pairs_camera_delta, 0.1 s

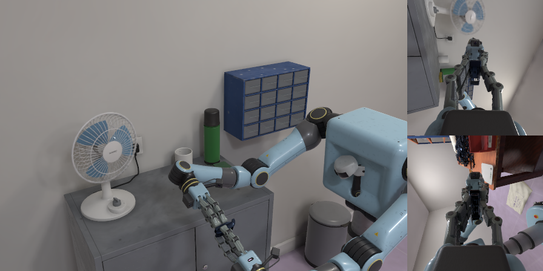R 47 269 1163, 54 62 -56, -12 72 68, 19. L 57 287 1145, -55 -62 55, 12 -72 -69, 25. Camera 870, -1 -91 -41

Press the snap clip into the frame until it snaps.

R: position x=+0 y=+0 z=+0 rotation rx=+0.0 ry=+0.0 rz=+0.1 grip=-19 | L: position x=+0 y=+0 z=+0 rotation rx=+0.0 ry=+0.0 rz=-0.1 grip=-24
